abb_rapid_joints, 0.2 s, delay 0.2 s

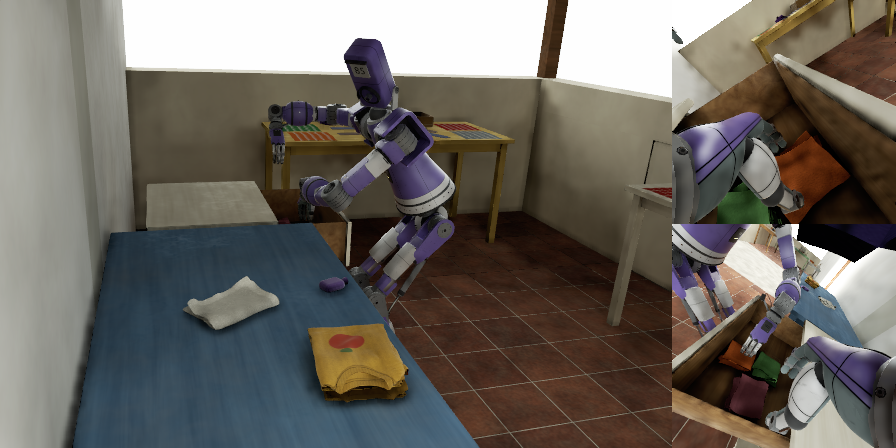R joints 88 85 -58 78 124 -91 -93, 403 -465 922, 0 0 -100, 9 100 0, 61, tips 15 9 124, 21 85 125, 4 85 125, -13 85 122. L joints 77 0 -89 85 54 -51 -5, 311 -228 697, -8 0 -100, -1 100 0, 70, tips 15 -4 124, 21 -90 126, 4 -89 125, -12 -90 122. Torso joints 378. Base. Camera 910 2246 1560, -27 -91 -32, -96 27 5
T_ROB_R: MoveAbsJ [87.6,84.9,-58.2,77.7,124.4,-90.7,-93.3], vmax, fine, tool0;
T_ROB_R: g_MoveTo 61.4;
T_ROB_R: Set_thumb [14.7,8.6,123.9];
T_ROB_R: Set_index [21.1,84.7,125.1];
T_ROB_R: Set_middle [4.1,85.3,125.1];
T_ROB_R: Set_ring [-12.7,85.2,122.1];
T_ROB_L: MoveAbsJ [76.6,-0.5,-89.5,84.7,54.1,-50.5,-4.7], vmax, fine, tool0;
T_ROB_L: g_MoveTo 70.1;
T_ROB_L: Set_thumb [15.3,-4.4,123.9];
T_ROB_L: Set_index [21.0,-89.8,125.7];
T_ROB_L: Set_middle [3.6,-89.2,125.4];
T_ROB_L: Set_ring [-12.2,-90.0,121.7];
Set_torso [378.0];
Set_base [0.0,0.0,0.0];

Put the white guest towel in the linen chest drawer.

T_ROB_R: MoveAbsJ [87.5,84.9,-58.2,77.7,124.3,-90.6,-93.3], vmax, fine, tool0;
T_ROB_R: g_MoveTo 61.2;
T_ROB_R: Set_thumb [14.7,8.5,123.9];
T_ROB_R: Set_index [21.1,84.9,125.1];
T_ROB_R: Set_middle [4.1,85.5,125.1];
T_ROB_R: Set_ring [-12.6,85.4,122.1];
T_ROB_L: MoveAbsJ [81.5,5.4,-86.7,97.6,53.9,-56.7,2.2], vmax, fine, tool0;
T_ROB_L: g_MoveTo 69.9;
T_ROB_L: Set_thumb [15.4,-4.5,124.0];
T_ROB_L: Set_index [21.0,-90.0,125.7];
T_ROB_L: Set_middle [3.6,-89.0,125.4];
T_ROB_L: Set_ring [-12.2,-89.9,121.7];
Set_base [-0.1,0.2,0.0];
